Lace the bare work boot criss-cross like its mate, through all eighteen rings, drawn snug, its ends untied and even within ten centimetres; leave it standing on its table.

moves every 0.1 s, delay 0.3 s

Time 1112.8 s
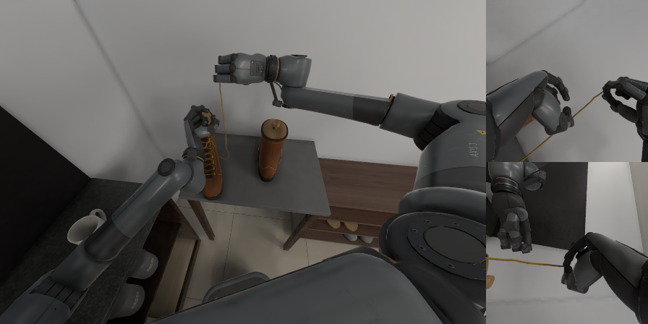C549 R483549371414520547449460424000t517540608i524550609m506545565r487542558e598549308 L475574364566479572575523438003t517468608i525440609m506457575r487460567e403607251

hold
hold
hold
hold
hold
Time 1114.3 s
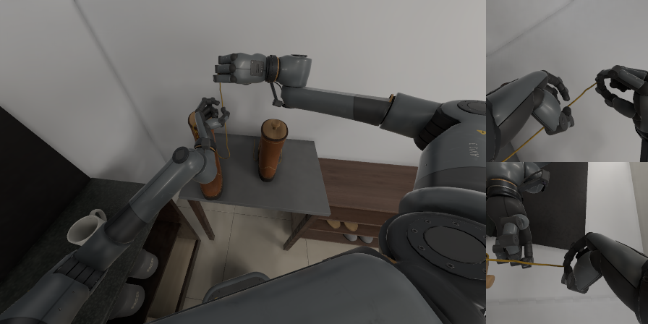C549 R483549371414520547449460424000t517540608i524550609m506545565r487542558e598549308 L483572371566479572575523438003t517468608i525440609m506457575r487460567e409607260

hold
hold
hold
Lt500496500i500502500
Lt500494500i499505500
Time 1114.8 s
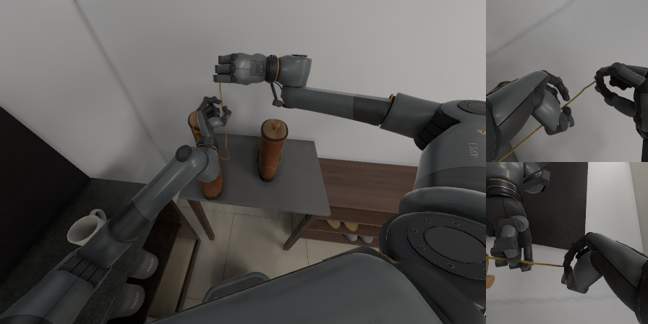C549 R483549371414520547449460424000t517540608i524550609m506545565r487542558e598549308 L484572372566479573575523438003t517468608i525440609m506457575r487460567e411607261

hold
Lt500496500i499505500
Lt500497500i499505500
Lt500497500i499505500
Lt500496500i499505500
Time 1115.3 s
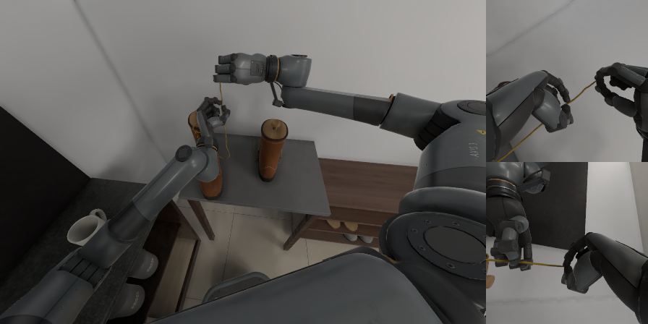C549 R483549371414520547449460424000t517540608i524550609m506545565r487542558e598549308 L484572372566479573575523438000t517462608i525444609m506457575r487460567e411607261

Lt500495499i499505498
Lt500494499i499506498
Lt500498498i500503498
Lt501496497i500505497m500500497r500500498
Lt501495496i500506496r500500497
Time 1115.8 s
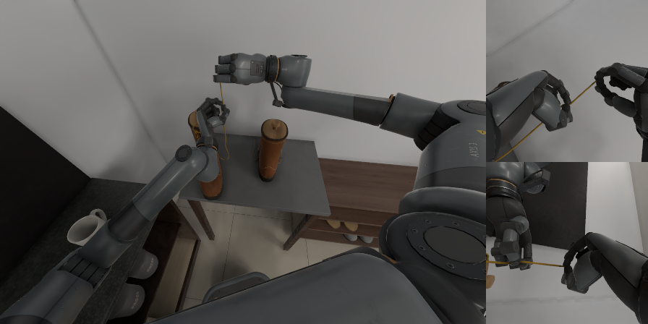C549 R483549371414520547449460424000t517540608i524550609m506545565r487542558e598549308 L484572372566479573575523438000t517460609i524448610m506457575r487460567e411607261

Lm500500497
Lt501495498m500500497r500500497
Lm500500497r500500497
L500499499m500500497
L500498499m500500497r500500497
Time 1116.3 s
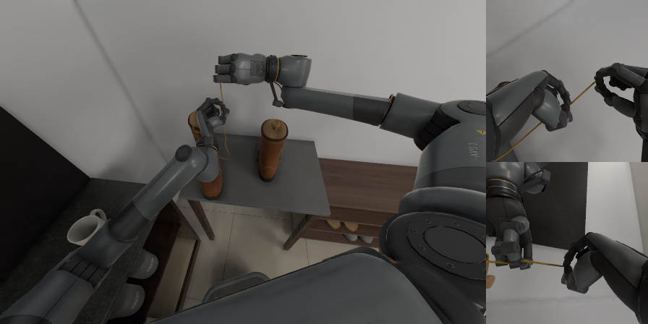C549 R483549371414520547449460424000t517540608i524550609m506545565r487542558e598549308 L484571372566479573575523438000t517460608i524449609m506456572r487460564e411606261

L500497500m500500497
Lm500500497r500499498
hold
Lm500499498r500499499
Lr500499499
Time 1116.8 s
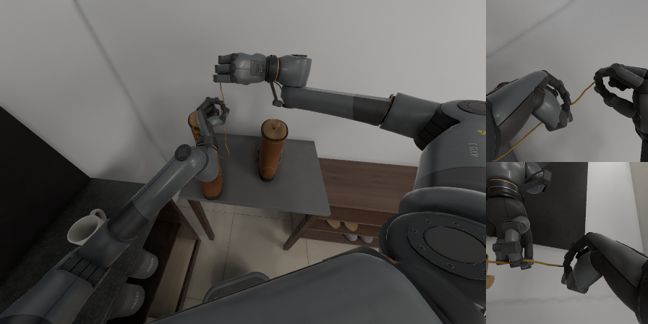C549 R483549371414520547449460424000t517540608i524550609m506545565r487542558e598549308 L484571372566479573575523438000t517460608i524449609m506456567r487460560e411606261

hold
hold
hold
hold
R504501498501500501500 L499499500
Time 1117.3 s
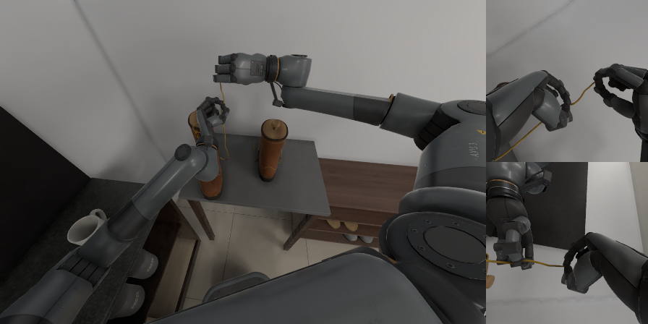C549 R483549371414520547449460424000t517540608i524550609m506545565r487542558e598549308 L484571372566479573575523438000t517460608i524449609m506455565r487458558e411606261

R508502495502500503500e508499493 L499498500
R513503492503500506500t500501499i500500499m500499502r500499502 L500496499
R516503491504500508500t500496500i501506500m500499506r500499505 L501495499
R514503492503500507500t500493500i501510500m500499508r500498507 L501496500
R510502495502500504500t501492500i501510500m500500507r500499506 L500496500
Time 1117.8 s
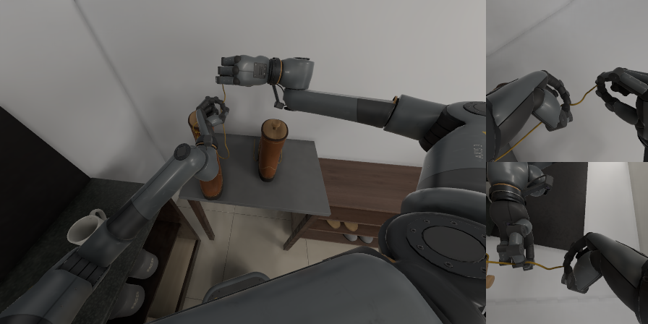C549 R485549370414516548450460423000t517540608i524550609m506545565r487542558e600548306 L484570372566479573575523438000t517460608i524449609m506455565r487458558e411606261

R506501497502500502500m500500505r500500504 L500497500
R504500497t500498500r500500502 L500497500
R508500495499500500500i500500501 L499498500501502502500
R512501494497500499500i500499500 L499498501503504505500
R510507495494500496500 L498497502505506508500
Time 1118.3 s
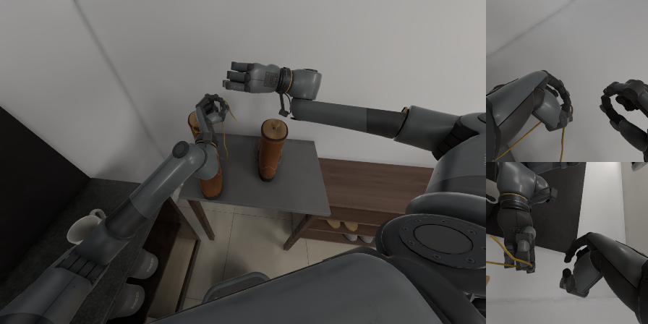C549 R491550367413506548453459421004t518532608i525561609m506544574r487540566e605551301 L484568372566479573575523438000t517460608i524449609m506455565r487458558e410605262

R505515498491500494500 L498496503507508510500
R497523502488501493500 L496496504508510512500
R491527506485502492500 L496495504508510513500
R489526506486503491500 L497494504509510513500
R490522505488503493500 L497494504509511513500
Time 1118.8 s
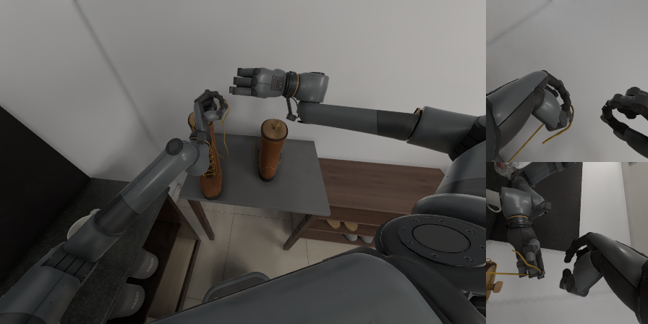C549 R495555365414517548450454426003t517532608i525561609m506544575r487540567e607548298 L484567373575483563564538434000t517460608i524449609m506455565r487458558e405602263

R494514503492502495500 L498493504509511513500
R497507502496501497500 L499492504509510513500
R499503500 L498494505508510513500
L497496505508510513500
L497496504509510513500
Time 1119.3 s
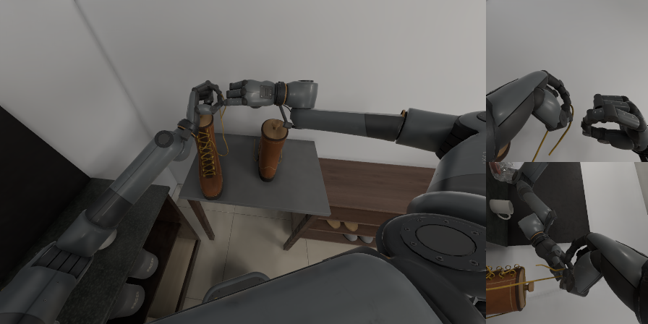C549 R491567367419537545442446439003t517532608i525560609m506544575r487540567e605550301 L483563375589494545538563432000t517460608i524450609m506455565r487458558e404600263

L498493502509510513500
L498494502508510512500
L498495503507509510500
L500496502505506507500
L500497501503503504500
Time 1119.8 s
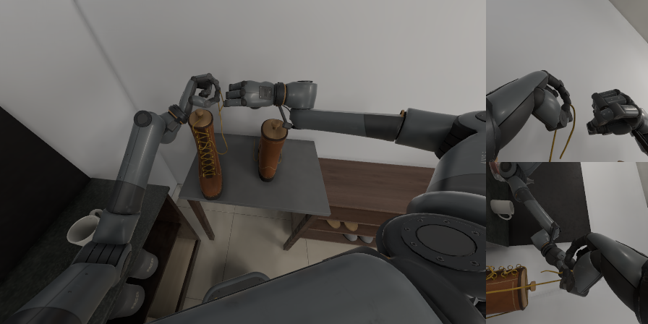C549 R490567367419538545441446440003t517532608i525560609m506544575r487540567e605550301 L482561376595511528508579439000t517460608i524450609m506455565r487458558e421607267

L499498500501501502500
hold
hold
hold
hold
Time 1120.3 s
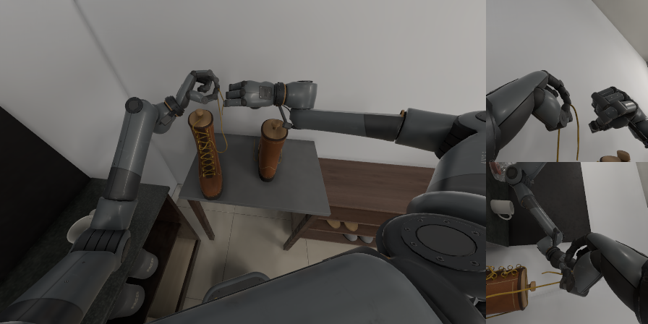C549 R490567367419538545441446440003t517532608i525560609m506544575r487540567e605550301 L481560377596519521496583444000t517460608i524450609m506455565r487458558e420602273

hold
hold
hold
hold
hold
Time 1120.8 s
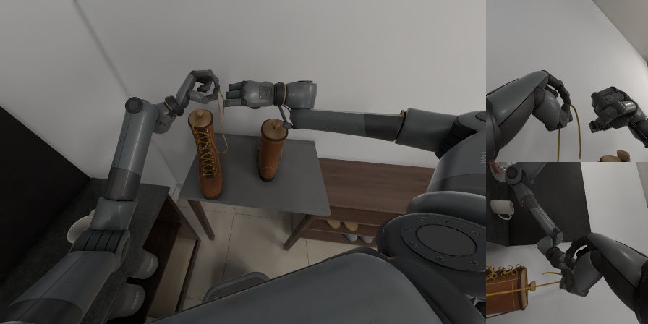C549 R490567367419538545441446440003t517532608i525560609m506544575r487540567e605550302 L482560377596519521496583444000t517460608i524450609m506455565r487458558e420602273

hold
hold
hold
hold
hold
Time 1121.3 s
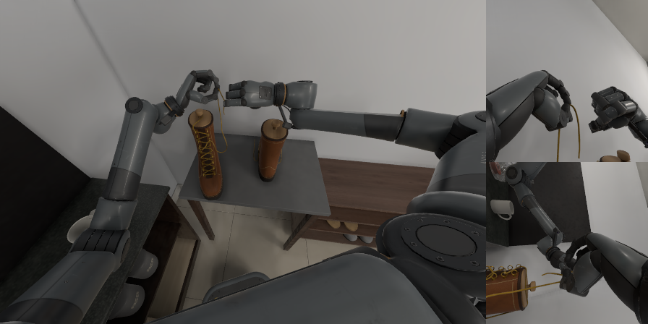C549 R490567367419538545441446440003t517532608i525560609m506544575r487540567e605550302 L481560377596519521496583444000t517460608i524450609m506455565r487458558e420602273

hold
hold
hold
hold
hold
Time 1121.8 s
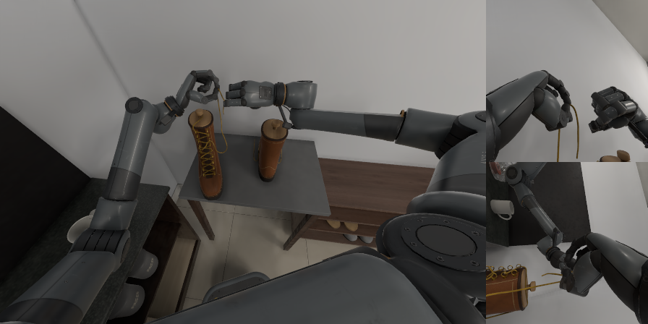C549 R490567367419538545441446440003t517532608i525560609m506544575r487540567e605550302 L482560377596519521496583444000t517460608i524450609m506455565r487458558e420602273

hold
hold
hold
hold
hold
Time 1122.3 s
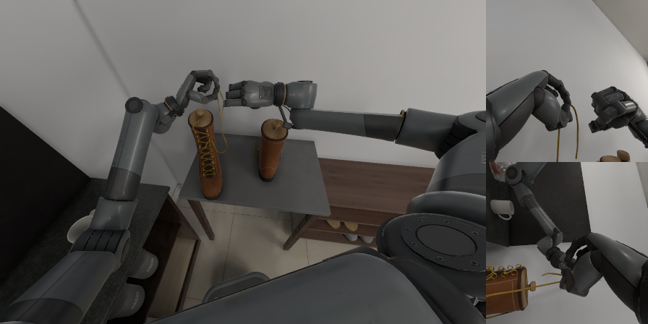C549 R490567367419538545441446440003t517532608i525560609m506544575r487540567e605550302 L482560377596519521496583444000t517460608i524450609m506455565r487458558e420602273

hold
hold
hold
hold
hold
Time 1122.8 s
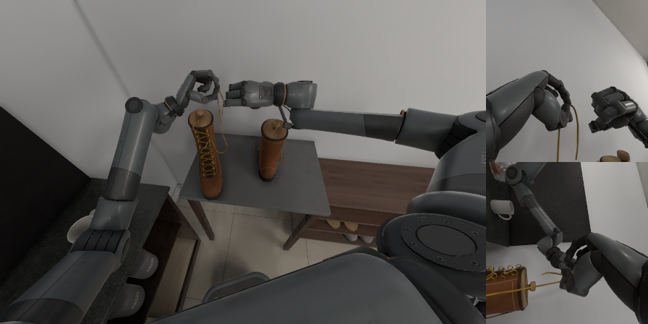C549 R490567367419538545441446440003t517532608i525560609m506544575r487540567e605550302 L482560377596519521496583444000t517460608i524450609m506455565r487458558e420602273

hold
R499500501498502501500
R497501502495504501500
R495502503492507502500
R494502504490510504500
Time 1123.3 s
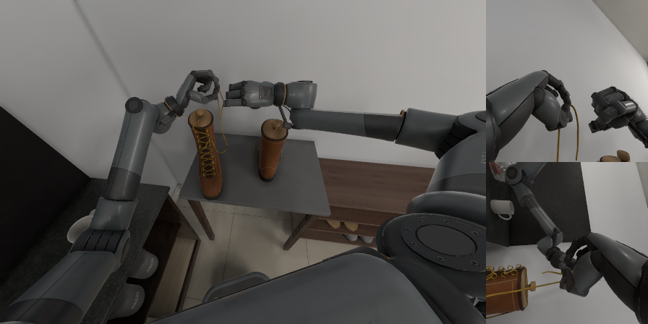C549 R490567367419538545441446440003t517532608i525560609m506544575r487540567e605550302 L482560377596519521496583444000t517460608i524450609m506455565r487458558e420602273

R493502505490511504500
R492503506491509503500
R491504506494506502500
R491505506497503501500
R492504505
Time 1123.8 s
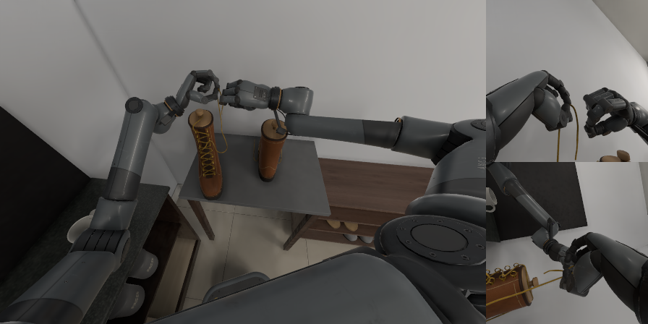C549 R487569370424541551437434459003t517532608i525560609m506544575r487540567e605553301 L482560377596519521496583444000t517460608i524450609m506455565r487458558e420602273

R495503503
R498501501
hold
R500500500
hold
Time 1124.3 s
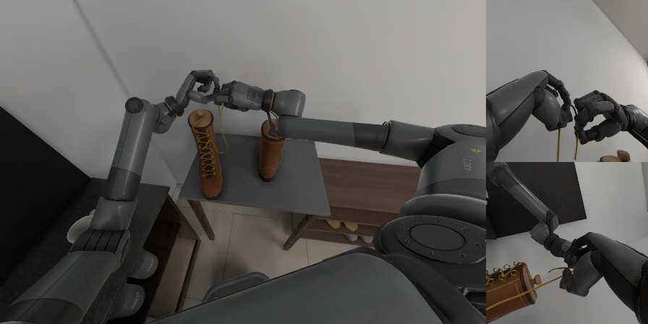C549 R484571373426543552436431465003t517532608i525560609m506544575r487540567e603558303 L482560377596519521496583444000t517460608i524450609m506455565r487458558e420602273

hold
Rt500502500i500497500
Rt500505500i500495500
hold
Rt500504500i500495500
Rt500503500i500495500
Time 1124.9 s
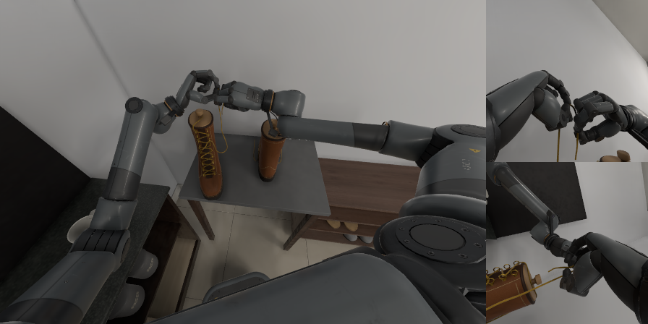C549 R484571373426543552436432465002t517533608i525559609m506544575r487540567e603558303 L482560377596519521496583444000t517460608i524450609m506455565r487458558e420602273

Rt500503500i500495500
Rt500504500i500495499
Rt500505500i500495499
Rt500502499i500497499
Rt500503498i499496498m500500499
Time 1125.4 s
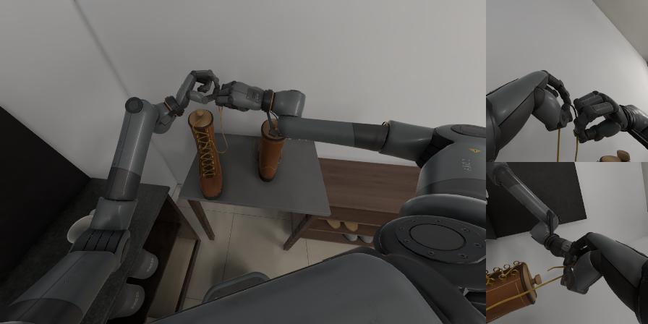C549 R484571373426543552436432465000t517538608i524552610m506544575r487540567e603558303 L482560377596519521496583444000t517460608i524450609m506455565r487458558e420602273

Rt501505496i500494496m500500497r500500497
hold
Rm500500497r500500497
R499499498m500500497r500500497
R498497496m500500497r500500497
R498497495m500500497r500500497
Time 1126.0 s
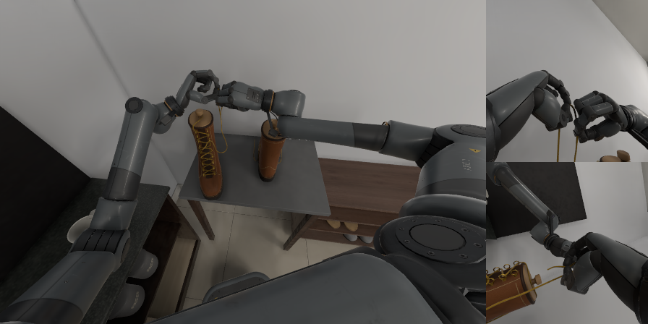C549 R484571373426543552436432465000t517538608i524551609m506544572r487540564e603558303 L482560377596519521496583444000t517460608i524450609m506455565r487458558e420602273

R498497495m500500497r500500497
R498498497m500500497r500501498
Rm500500497
Rm500501498r500501499
Rr500501499
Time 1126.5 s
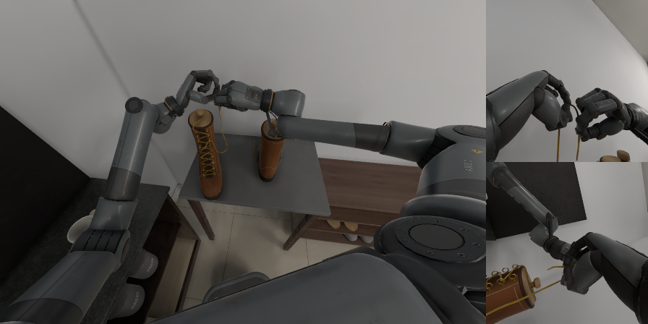C549 R483570371426543552436432465000t517538608i524551609m506544568r487540560e603558303 L482560377596519521496583444000t517460608i524450609m506455565r487458558e420602273

Rr500501499
hold
Li500504497
Lt501498498i500501498m500501502r500500502
Lt500504499i500495499m500501507r500501505
Lt500507500i501491500m500501509r500501505
Lt500508500i501491500r500500506
Lm500499504r500501504
Lt500502500r500501503
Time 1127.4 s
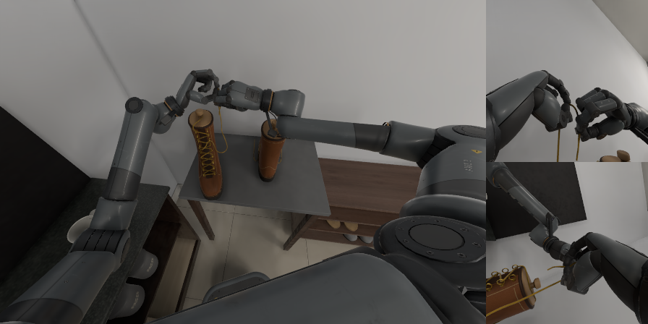C549 R482570371426543552436432465000t517538608i524551609m506545565r487542558e603558303 L482560377596519521496583444000t517461607i525447608m506457569r487459561e420602273

Lm500500501
hold
Li500501500
hold
L498500499500500502500
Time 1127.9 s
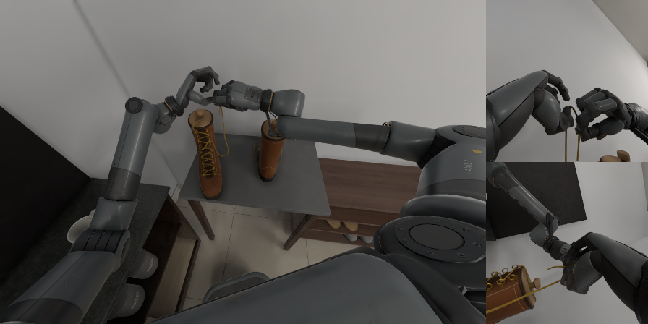C549 R482570371426543552436432465000t517538608i524551609m506545565r487542558e603558303 L482560377596519521496583444004t517468608i525439609m506456575r487460566e420602273

R500500499 L495500499499500504500
R500501497 L489500497498500508500
R502503494500500501500e504502495 L483501496497499512500
R506509485499501504500e509510488 L481503494497497514500
R509515475498501507500 L481505493497494513500
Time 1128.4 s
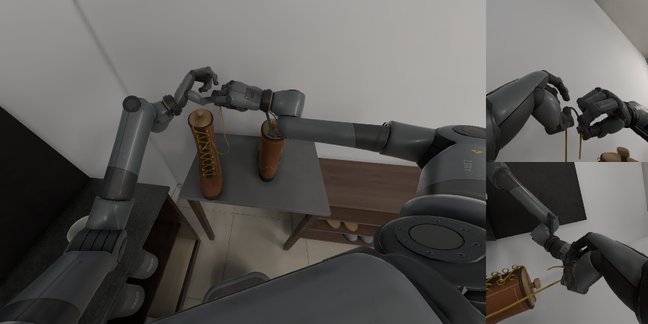C549 R482570370426543552436432465000t517538608i524551609m506545565r487542558e603558303 L480560377595523521493582443003t517468608i525440608m506456575r487460566e419601273

R512522466497501510500 L483509492498489511500
R514524463496501514500 L485512493500485508500
R513526467496502516500e510534469 L486516492501483506500
R509526475495503517500 L487516491502482505500
R504528485494504518500 L487517491504483504500
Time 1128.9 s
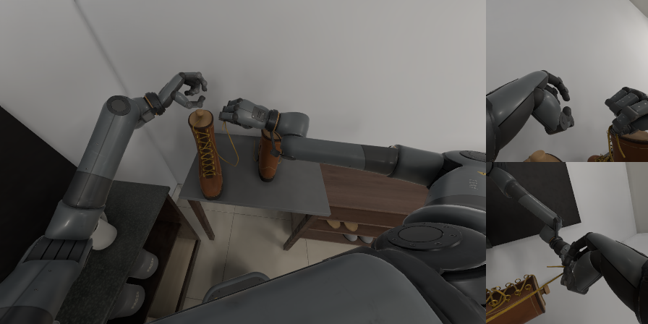C549 R487578358422535552445423468000t517538608i524551609m506545565r487542558e608566294 L470564374584545531482576438003t517468608i525440608m506456575r487460566e404597267

R501529492494504518500 L487517491506483504500
R499530497494505517500 L486517492507484505500
R498529499493506516500 L486518493508485505500
R497527500493506516500 L485519492509486505500
R497525500493507516500 L484519492510487505500
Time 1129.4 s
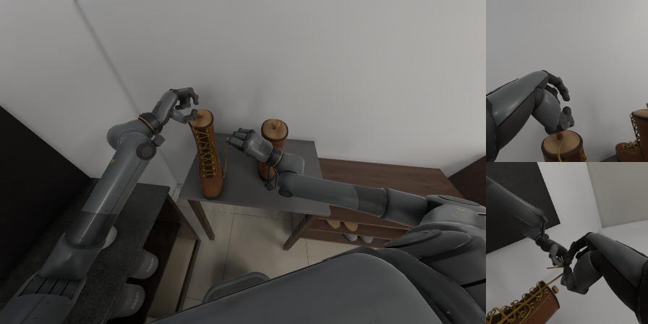C549 R490592349418513555471406480000t517538608i524551609m506545565r487542558e609586281 L462573370565548559495580440003t517468608i525440608m506456575r487460567e403606252

R497523500493508515500 L485519492511489505500
R496521501492508515500e477526489 L485520493511491504500
R494517502492508515500 L485520493512492504500
R492511505492509514500 L485520493512494504500
R489506508491510513500 L485520493513496504500
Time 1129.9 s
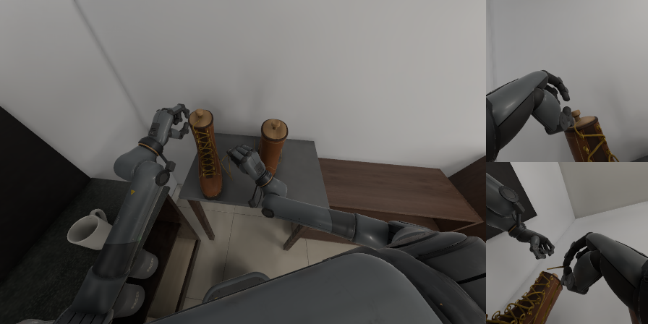C549 R489605349424497565499400494000t517538608i524551609m506545565r487542558e597604274 L453583366545540580500589455003t517468608i525440608m506456575r487460567e416619238

R487501510491510513500 L484520493513498504500
R487498511491510513500 L483520493513500503500
R486497512490511512500 L484520494513501503500
R486497511490511512500 L484520494513503503500
R487497510490511511500 L484519494512505502500
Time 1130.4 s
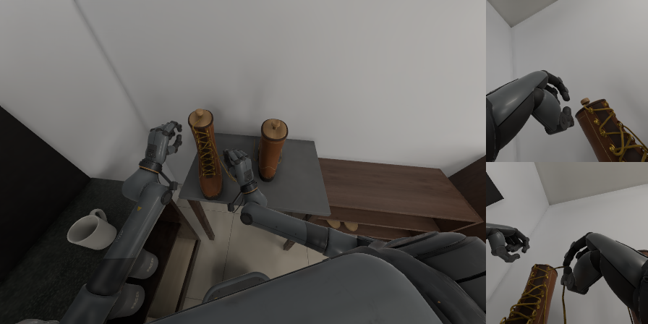C549 R484609353439490579526404508000t517538608i524551609m506545565r487542558e581617268 L444593363535522591496597478003t517468608i525440608m506456575r487460567e412619229

R488496510490511511500e464507495 L486517496511505501500
R487496510491511510500e468503502 L492514499509505501500
R485496508492509508500e473501510 L501509504506504501500
R482495506494506505500e478499514 L509505509503503501500
R482495504497503503500e484496518 L515501512
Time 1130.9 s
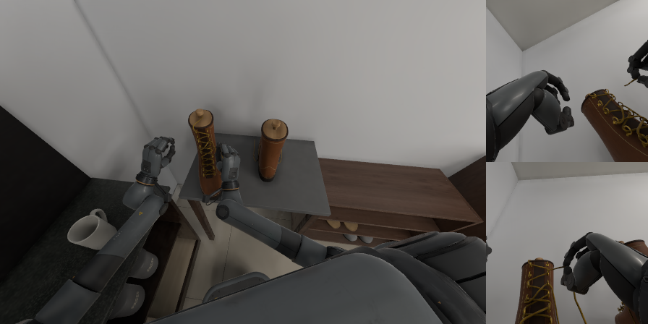C549 R478608360459494591549414516000t517538608i524551609m506545565r487542558e562624264 L436603360541503591492600501003t517468608i525440608m506456575r487460567e402612231

R483495502e490495519 L517500512
R488496501e495495515 L514500510500500500500
R494498500e499497510 L510500507
Re501498506
L502499501
